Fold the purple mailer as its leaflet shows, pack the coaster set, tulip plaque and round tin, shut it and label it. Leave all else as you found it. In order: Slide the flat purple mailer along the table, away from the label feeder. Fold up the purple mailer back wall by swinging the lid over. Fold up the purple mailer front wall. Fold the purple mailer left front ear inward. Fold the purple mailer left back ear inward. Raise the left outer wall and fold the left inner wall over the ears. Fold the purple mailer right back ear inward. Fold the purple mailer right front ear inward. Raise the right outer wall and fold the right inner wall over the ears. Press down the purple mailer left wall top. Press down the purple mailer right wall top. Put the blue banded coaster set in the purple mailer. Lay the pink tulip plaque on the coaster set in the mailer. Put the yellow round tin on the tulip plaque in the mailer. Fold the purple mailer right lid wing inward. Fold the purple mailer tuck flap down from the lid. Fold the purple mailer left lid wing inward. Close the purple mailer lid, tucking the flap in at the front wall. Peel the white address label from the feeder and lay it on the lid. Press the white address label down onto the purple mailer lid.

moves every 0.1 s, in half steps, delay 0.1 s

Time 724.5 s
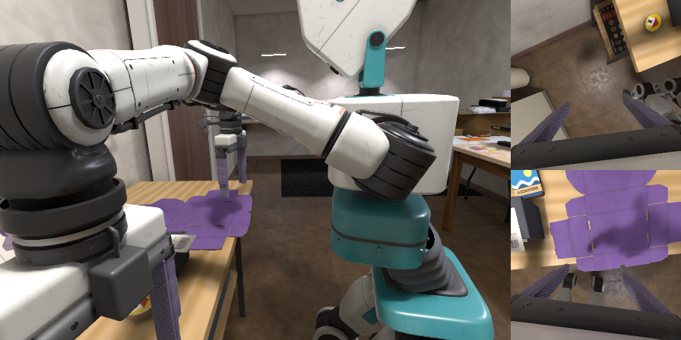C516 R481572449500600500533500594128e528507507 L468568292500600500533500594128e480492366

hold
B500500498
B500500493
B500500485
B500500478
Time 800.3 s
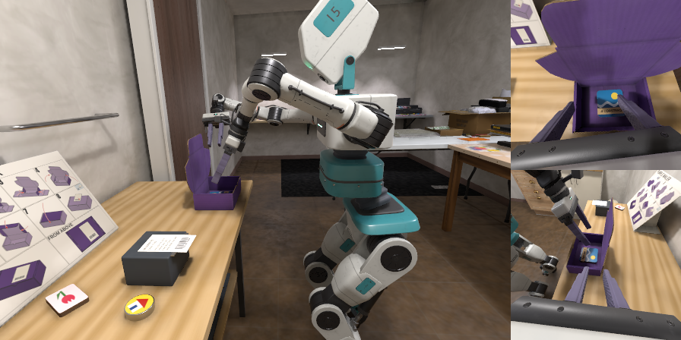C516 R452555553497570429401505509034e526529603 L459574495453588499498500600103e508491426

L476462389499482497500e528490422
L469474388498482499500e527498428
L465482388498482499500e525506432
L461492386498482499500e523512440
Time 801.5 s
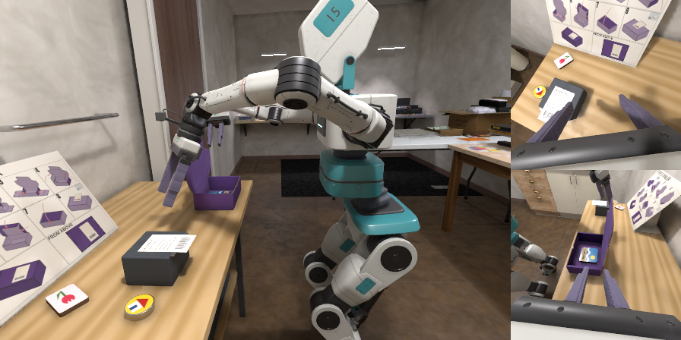C516 R452555553497570429401505509034e526529603 L433568422458589480457500590110e521497391

L438528401499478502500e476538510
L435530406499478502500e468536526
L439530415499478502500
L463518451499486502500
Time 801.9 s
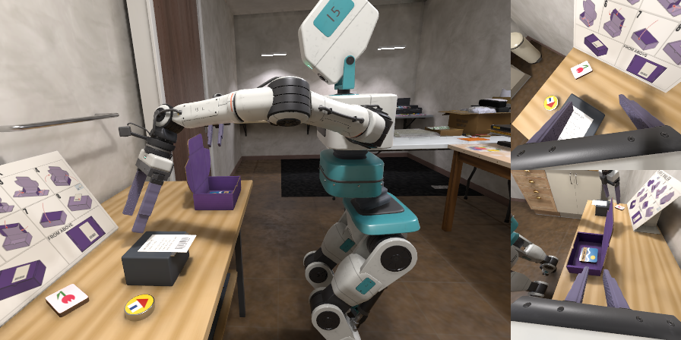C516 R452555553497570429401505509034e526528603 L419574399463589473442500581110e515506393

L487504486
hold
hold
hold
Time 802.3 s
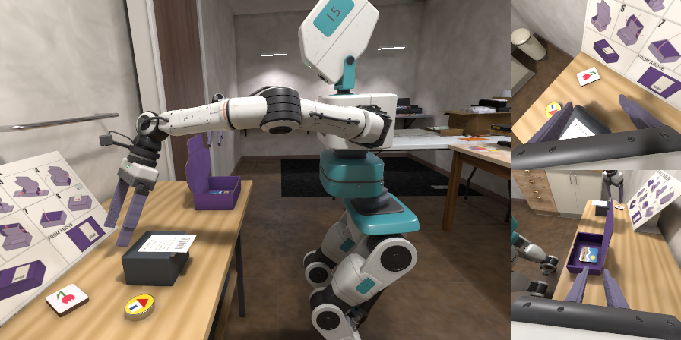C516 R452555553497570429401505509034e526528603 L415576392464589471437500578110e512509396

hold
hold
L499500502
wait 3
L502500501
R503500499 L504500500 B502500500
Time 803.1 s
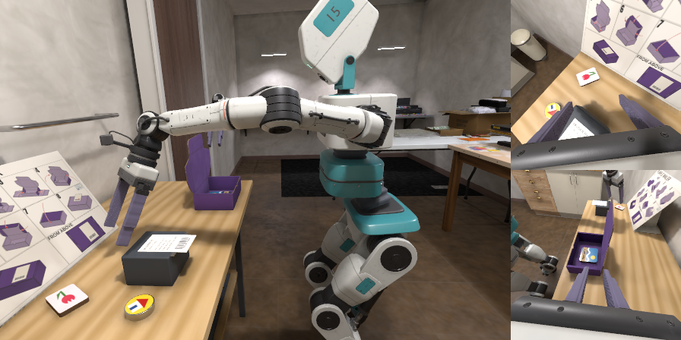C516 R452555553497570429401505509034e526528603 L415576393464588471437500578110e512509397

R508500498 L507500499 B504500500
R512500499 L510500499 B506500500
R516500500 L515500497 B508500500
R519500499 L520500497 B509500500
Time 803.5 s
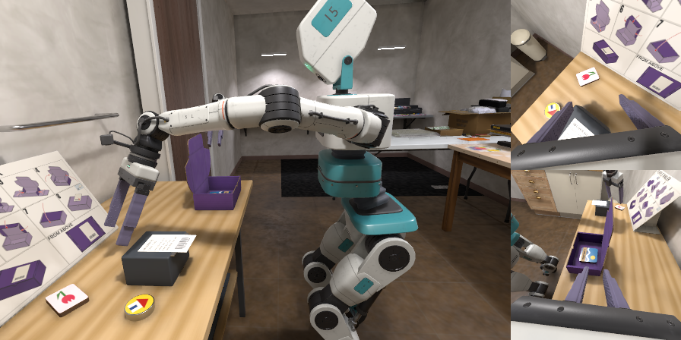C516 R452554553497570429401505509034e525529604 L415576393464588471437500578110e512509395

R522502498 L522502498 B510500500
R524500497e522502523 L523500499 B512500500
R526500498 L526500498 B514500500
R528500499 L529500497 B514500500
